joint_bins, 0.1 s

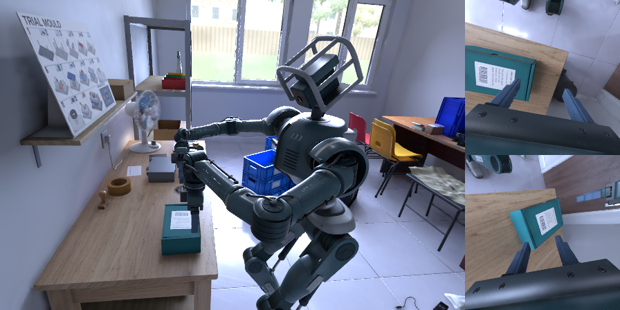R joints 66 53 -70 89 -60 64 -154, 507 -159 166, 4 77 -64, 5 64 77, 50. L joints 82 35 -80 99 84 -96 61, 470 134 165, 2 0 -100, 3 100 0, 84. Torso joints 359. Base. Camera 512 865 703, -19 -90 -38, -98 19 6

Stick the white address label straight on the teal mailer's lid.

128 128 128 128 128 128 128 116 129 134 130 131 130 126 125 196 128 128 128 128
